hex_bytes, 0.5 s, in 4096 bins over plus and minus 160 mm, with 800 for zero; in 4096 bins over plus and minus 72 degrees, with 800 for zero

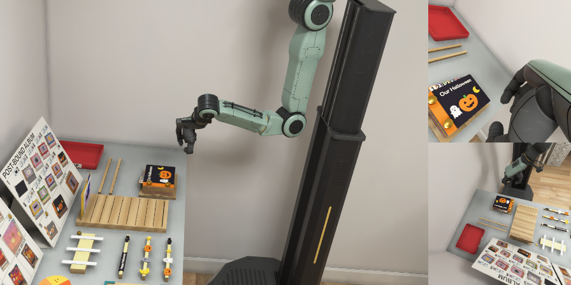R -8 865 1603, 0 100 0, -39 0 92, 21, tips 22 28 129, 23 84 131, 8 52 89, -13 48 79. Base. Camera 1071, 6 46 89, 99 -12 0

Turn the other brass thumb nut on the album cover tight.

8017FF7F18068047FBD10800800800800800800800800800800800800800800800
